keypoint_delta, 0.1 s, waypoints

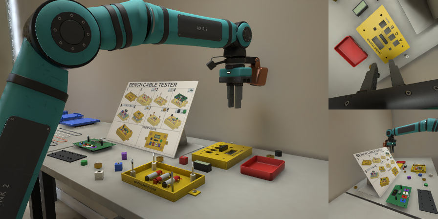R 235 96 816, -1 100 0, -40 0 92, 25. Camera 281, 0 13 99, 100 3 0

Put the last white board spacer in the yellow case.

R533563546413494530494494526
